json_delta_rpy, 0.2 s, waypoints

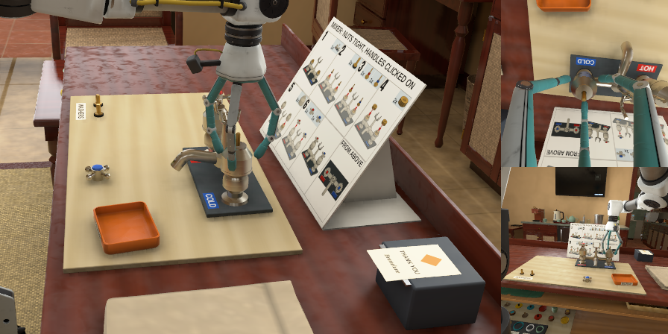R 647 -378 110, 0 0 -100, 48 88 0, 65, tips 0 -39 200, 34 19 199, -34 19 199. Base. Camera 298 -1375 626, 31 83 -45, 94 -33 6

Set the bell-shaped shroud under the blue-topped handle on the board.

{"arm": {"position": {"x": 0.8, "y": -0.2, "z": -8.1}, "rotation": {"roll": 0.0, "pitch": -0.2, "yaw": 0.0}, "thumb": {"thumb_x": 0.0, "thumb_y": -0.2, "thumb_z": 0.0}, "index": {"index_x": 0.3, "index_y": 0.2, "index_z": 0.0}, "middle": {"middle_x": -0.6, "middle_y": -0.2, "middle_z": 0.2}}, "base": {"forward": -0.1, "left": 0.0, "turn_left": 0.0}}
